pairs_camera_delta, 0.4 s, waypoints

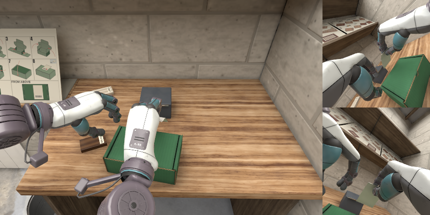R -32 26 549, 14 -15 98, 16 -97 -17, 0, tips 22 52 151, 30 69 154, 5 70 154. L -155 46 593, 26 42 87, -65 74 -16, 35, tips 21 -30 153, 29 -84 155, 6 -85 154. Base. Camera 1379, -1 -76 -65

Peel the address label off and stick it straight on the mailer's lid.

R: position x=-2 y=+36 z=-3 rotation rx=+0.3 ry=+0.9 rz=+1.3 thumb thumb_x=+0 thumb_y=+5 thumb_z=-2 index index_x=+0 index_y=-5 index_z=-2 middle middle_x=+0 middle_y=-2 middle_z=-1 | L: position x=+19 y=-8 z=+3 rotation rx=-8.3 ry=-1.9 rz=+5.6 grip=-12 thumb thumb_x=+0 thumb_y=-5 thumb_z=+0 index index_x=+0 index_y=+7 index_z=+0 middle middle_x=+0 middle_y=+7 middle_z=+0 | base forward=+0 left=+0 turn_left=+0.0
